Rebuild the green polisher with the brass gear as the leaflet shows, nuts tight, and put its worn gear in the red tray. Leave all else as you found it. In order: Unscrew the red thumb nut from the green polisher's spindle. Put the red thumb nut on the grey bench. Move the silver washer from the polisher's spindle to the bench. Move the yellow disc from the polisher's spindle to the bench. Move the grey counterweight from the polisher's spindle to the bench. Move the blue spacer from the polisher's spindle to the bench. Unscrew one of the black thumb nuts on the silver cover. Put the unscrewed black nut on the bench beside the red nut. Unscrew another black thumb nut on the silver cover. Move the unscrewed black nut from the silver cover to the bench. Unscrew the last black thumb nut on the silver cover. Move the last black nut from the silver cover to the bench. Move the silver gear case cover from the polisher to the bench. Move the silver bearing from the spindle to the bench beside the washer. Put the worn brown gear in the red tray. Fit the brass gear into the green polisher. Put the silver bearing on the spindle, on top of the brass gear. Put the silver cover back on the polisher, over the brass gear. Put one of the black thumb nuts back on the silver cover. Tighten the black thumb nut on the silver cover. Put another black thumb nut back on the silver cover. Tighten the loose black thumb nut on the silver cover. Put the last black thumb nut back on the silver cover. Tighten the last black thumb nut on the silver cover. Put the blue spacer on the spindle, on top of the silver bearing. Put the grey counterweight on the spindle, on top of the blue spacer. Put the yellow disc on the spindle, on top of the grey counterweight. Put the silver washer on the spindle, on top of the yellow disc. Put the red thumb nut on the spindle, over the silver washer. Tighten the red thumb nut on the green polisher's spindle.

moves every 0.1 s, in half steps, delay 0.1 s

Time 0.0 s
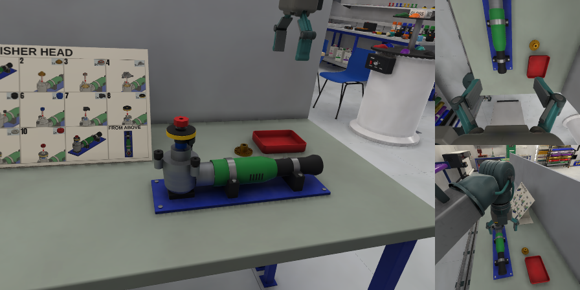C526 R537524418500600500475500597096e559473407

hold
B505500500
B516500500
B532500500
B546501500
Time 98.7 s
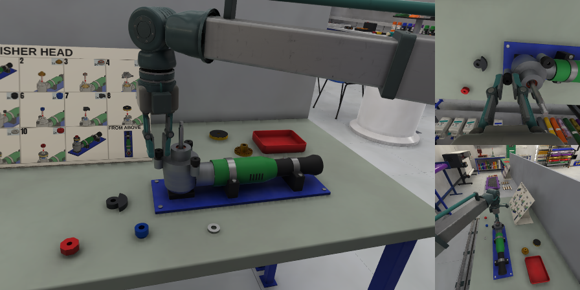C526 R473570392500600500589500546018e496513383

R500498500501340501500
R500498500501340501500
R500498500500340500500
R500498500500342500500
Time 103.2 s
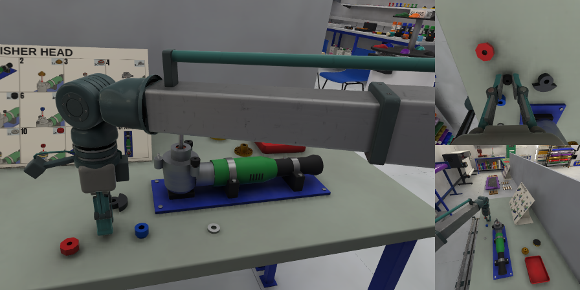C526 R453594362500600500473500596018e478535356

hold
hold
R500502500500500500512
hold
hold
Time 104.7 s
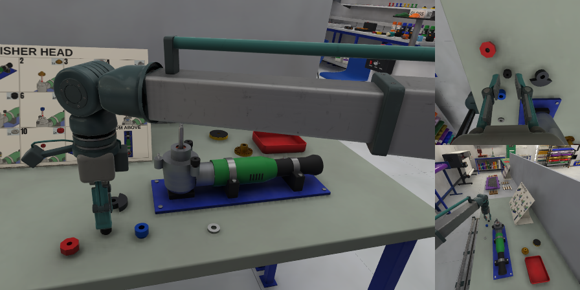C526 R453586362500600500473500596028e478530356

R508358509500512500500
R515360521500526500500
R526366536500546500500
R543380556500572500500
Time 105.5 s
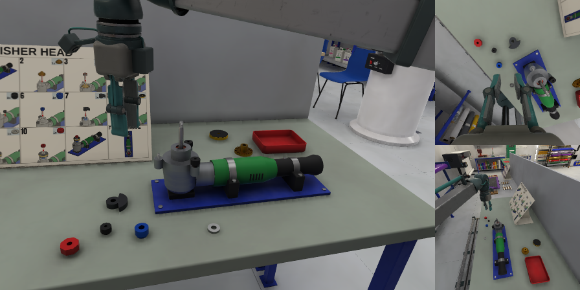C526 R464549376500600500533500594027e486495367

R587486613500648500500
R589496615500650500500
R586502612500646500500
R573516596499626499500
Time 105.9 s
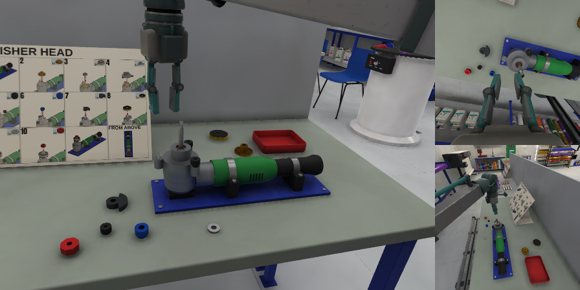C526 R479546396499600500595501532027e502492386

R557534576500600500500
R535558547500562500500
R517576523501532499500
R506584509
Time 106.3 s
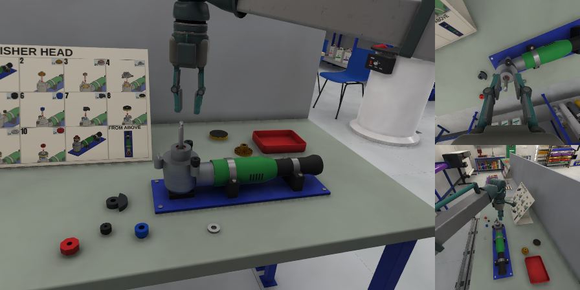C526 R486552405499600500599501490027e509496394

R501586501
R500574500
R500560500
R500546500
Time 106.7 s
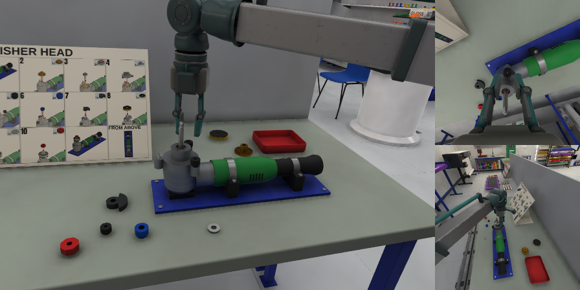C526 R487566406500600500599500487027e509510395

R500536500
R500524500
hold
hold
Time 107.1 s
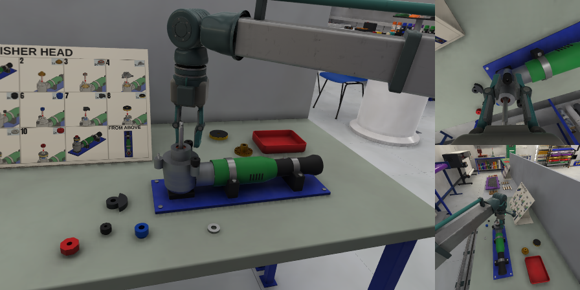C526 R487570406500600500599500487027e509514395

hold
hold
R500500500500500500473
hold
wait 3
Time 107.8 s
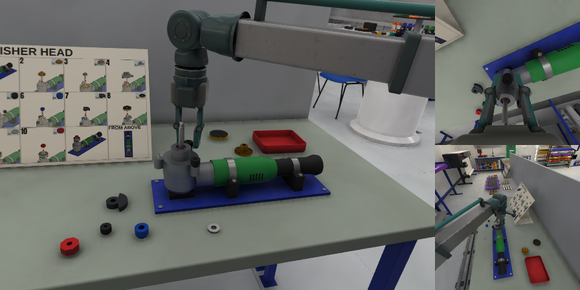C526 R487570406500600500599500487018e509514395

hold
hold
hold
R500500500500476500500
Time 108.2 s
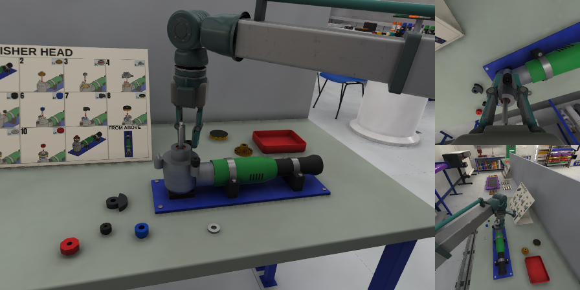C526 R487570406500600500599500487017e509514395

R500500500500432500500
R500500500500390500500
R500500500500364500500
R500500500500354500500
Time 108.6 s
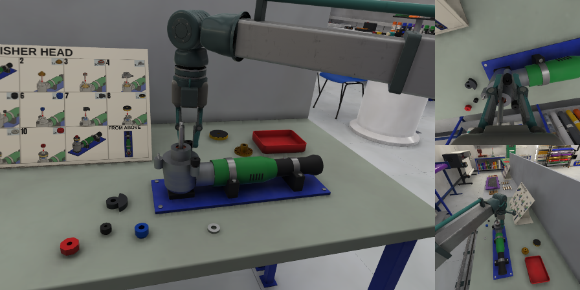C526 R487570406500600500599500515017e509514395

R500500500500350500500
R500500500500350500500
R500500500500350500500
R500500500500350500500
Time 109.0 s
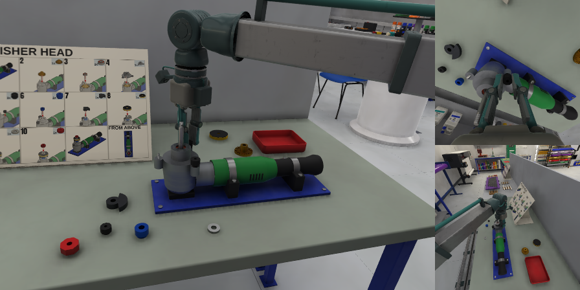C526 R487570406500600500558500581017e509514395

R500500500500350500500
R500500500500348500500
R500500500500348500500
R500500500500350500500
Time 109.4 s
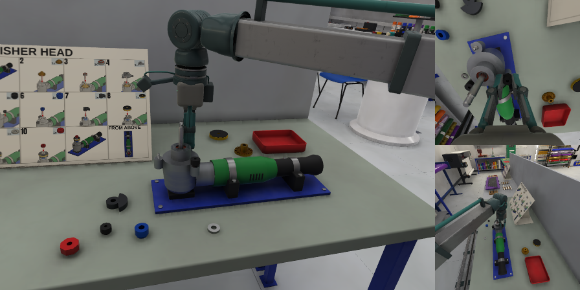C526 R487570406500600500480500598017e509514395

R500500500501350501500
R500500500501350501500
R500500500501348501500
R500500500501370501500
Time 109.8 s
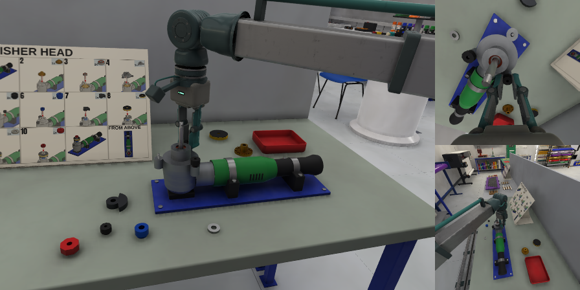C526 R487570406500600500414500552017e509514395

R501500499501410501500
R501500499501452501510
R501500499500480500506
hold
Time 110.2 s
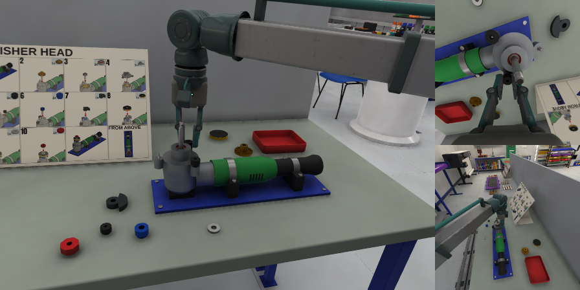C526 R487570406500600500400500496018e509514395

R500500500500498500500
hold
hold
hold
hold
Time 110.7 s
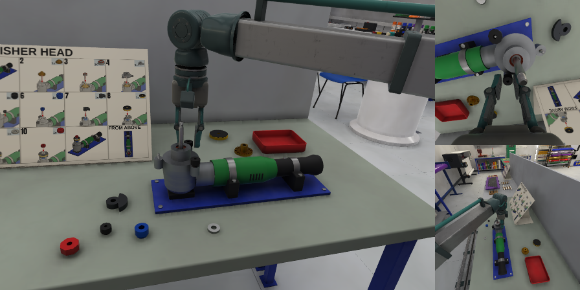C526 R487570406500600500400500493024e509514395

R499490501500550500500
R499478501500600500500
R499470501500642500500
R500470500500656500500
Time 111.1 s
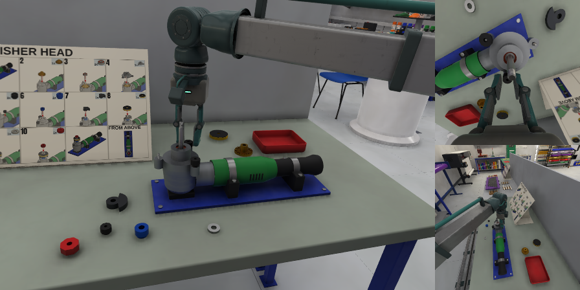C526 R487568406500600500403500523024e509513395

R500480500500658500500
R500488500500658500500
R500496500500656500500
R500498500500654500500
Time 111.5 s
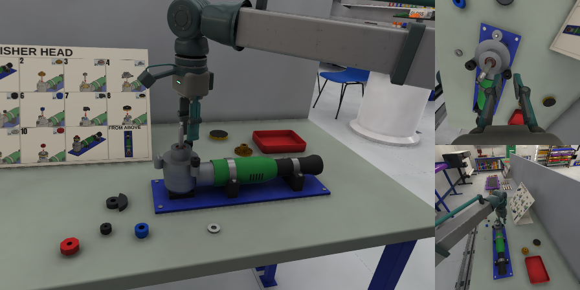C526 R487565406500600500454500589024e509510395

R500500500500654500500
R500500500500654500500
R500500500500654500500
R500500500499654501500
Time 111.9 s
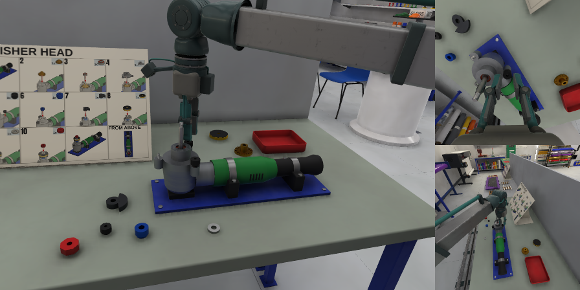C526 R487565406500600500536500593024e509509395

R500500500499654501500
R500500500500654500500
R500500500500654500500
R500502500500654500500
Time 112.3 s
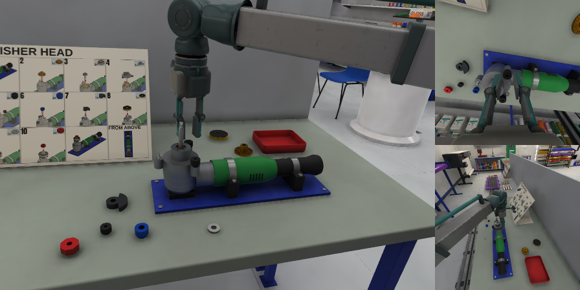C526 R487565406500600500594500535024e509509395

R500516500500658500500
R500530500500654500500
R500534500500622500500
R500526500500582500492
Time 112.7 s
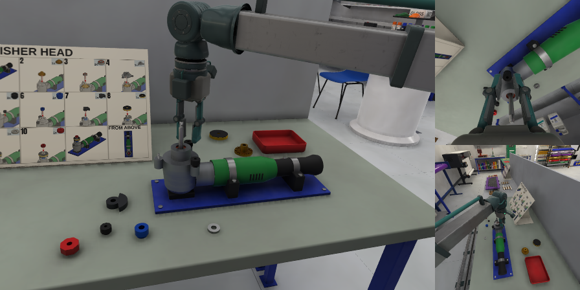C526 R487568406500600500588500453024e509511395

R500514500500544500500
R500506500
hold
R500502500500494500500
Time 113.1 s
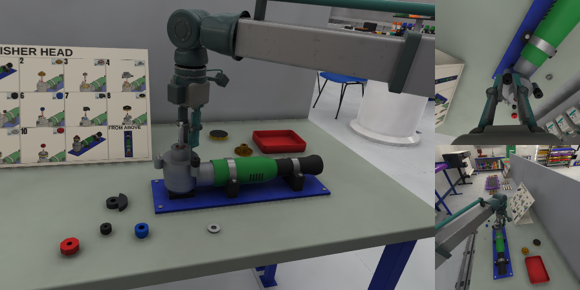C526 R487570406500600500573500431018e509514395

R500502500500452500496
R500502500500404500500
R500502500500366500500
R500502500500348500500
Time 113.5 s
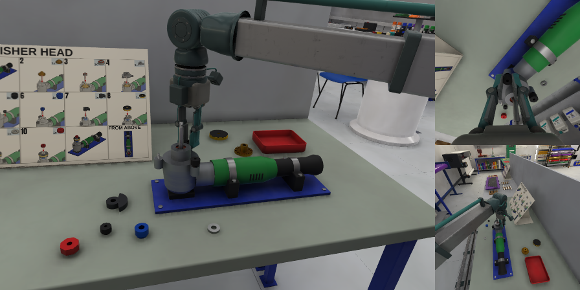C526 R487570406500600500589500455018e509514395

R500502500500342500500
R500502500500340500500
R500502500500340500500
R500502500500340500500
